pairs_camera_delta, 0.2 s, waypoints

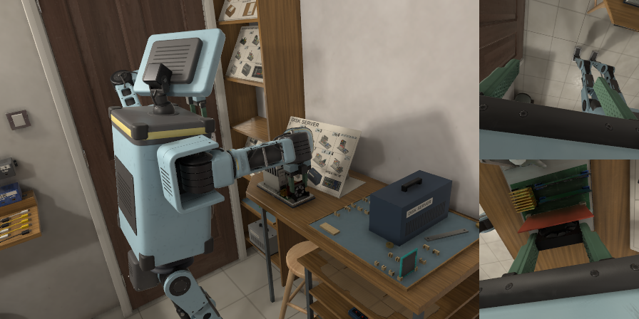R 253 118 1516, 12 91 39, 85 -30 44, 59. L -190 -196 1671, 11 92 39, 51 28 -81, 110. Base. Camera 791, -12 -92 -39

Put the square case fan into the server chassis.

R: position x=+0 y=+0 z=+0 rotation rx=+0.3 ry=+0.3 rz=+0.3 grip=+9 | L: position x=+0 y=+0 z=+0 rotation rx=+0.0 ry=+0.0 rz=-0.1 | base forward=+0 left=+0 turn_left=+0.0
